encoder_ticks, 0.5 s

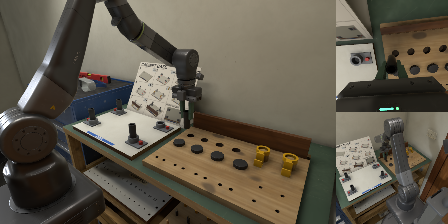R joints 6 42 80 -1 58 -7, 579 -123 112, 0 -1 -100, 3 -100 1, 27. Torso joints 493. Base. Camera -50 -575 443, 69 61 -37, 65 -76 -4
2117,2521,2963,2040,2705,1966,27,493,0,0,2048

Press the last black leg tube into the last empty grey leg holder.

1955,2489,3008,2050,2691,2132,0,493,0,0,2048
